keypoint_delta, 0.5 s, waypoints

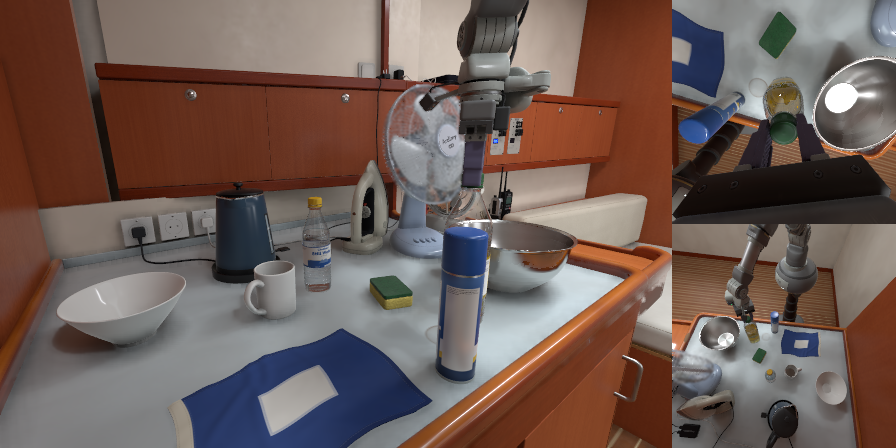R 239 62 560, -1 100 1, 44 -1 90, 35. Camera 331, -1 25 97, 100 2 0

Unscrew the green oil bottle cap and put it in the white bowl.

R499514500533499528469499469
